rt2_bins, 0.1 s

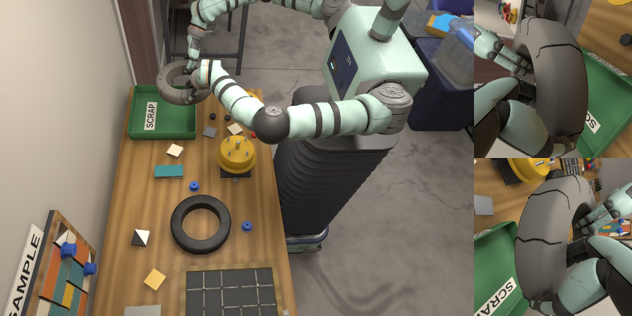R 561 -226 1104, 48 -7 -87, -5 99 -11, 32, tips 13 17 105, 20 62 105, 6 61 105. L 553 -56 1106, 47 14 -87, -6 99 13, 32, tips 13 -18 104, 19 -63 106, 5 -63 105. Base. Camera 509 730 1898, -12 -55 -83, -99 8 9

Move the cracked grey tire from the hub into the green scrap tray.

0 128 129 128 128 128 128 201 128 128 128 128 128 128 128 128 128 128 129 128 128 128 128 201 128 128 128 128 128 128 128 128 128 129 119 128
